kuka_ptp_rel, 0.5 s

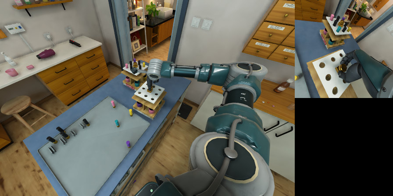R joints 75 79 -85 109 51 -70 80, 547 -402 218, -3 7 -100, 76 -65 -7, 24, tips 17 29 124, 25 66 126, 7 70 125, -11 43 56, -22 42 51. Torso joints 856. Base. Head -39 48. Camera 159 -56 715, 50 -42 -76, -63 -78 2

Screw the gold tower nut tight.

PTP_REL {A1 -2.93, A2 4.89, A3 1.73, A4 -8.56, A5 32.17, A6 24.54, A7 -64.85}
GRIP(36.9)
SET_thumb({thumb_x -1.3, thumb_y -5.7, thumb_z 0.1})
SET_index({index_x -0.6, index_y 7.7, index_z -0.2})
SET_middle({middle_x -0.1, middle_y 6.1, middle_z 0.4})
SET_ring({ring_x 0.2, ring_y -2.4, ring_z 6.3})
SET_little({little_x 0.6, little_y -2.0, little_z 4.9})
